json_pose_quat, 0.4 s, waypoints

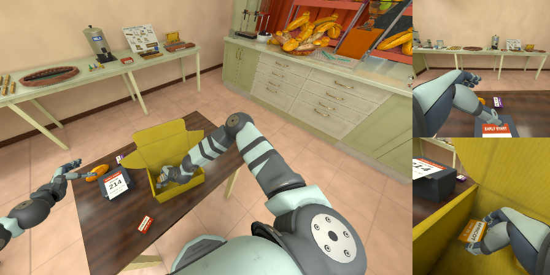R 487 45 25, 0 47 -88, 100 0 0, 31, tips 13 9 105, 13 67 105, 5 38 55, -9 35 48. L 565 292 198, 50 -62 -60, -82 -57 -10, 81, tips 13 10 103, 18 -89 104, 3 -89 105, -11 -90 102. Base. Head -24 49. Camera 126 -30 686, 60 -27 -75, -41 -91 0
{"right": {"position": [0.487, 0.045, 0.025], "rotation": [0.172, -0.687, -0.685, -0.170], "gripper": 0.031, "thumb": [0.013, 0.009, 0.105], "index": [0.013, 0.067, 0.105], "middle": [0.005, 0.038, 0.055], "ring": [-0.009, 0.035, 0.048]}, "left": {"position": [0.565, 0.292, 0.198], "rotation": [0.167, 0.783, -0.433, 0.415], "gripper": 0.081, "thumb": [0.013, 0.010, 0.103], "index": [0.018, -0.089, 0.104], "middle": [0.003, -0.089, 0.105], "ring": [-0.011, -0.090, 0.102]}, "base": [0.000, 0.000, 0.000], "head": [-0.423, 0.849]}

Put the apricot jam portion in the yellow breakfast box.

{"right": {"position": [0.487, 0.036, 0.015], "rotation": [0.172, -0.687, -0.685, -0.171], "gripper": 0.016, "thumb": [0.013, 0.016, 0.105], "index": [0.013, 0.061, 0.105]}, "left": {"position": [0.565, 0.291, 0.198], "rotation": [0.166, 0.783, -0.433, 0.414]}}
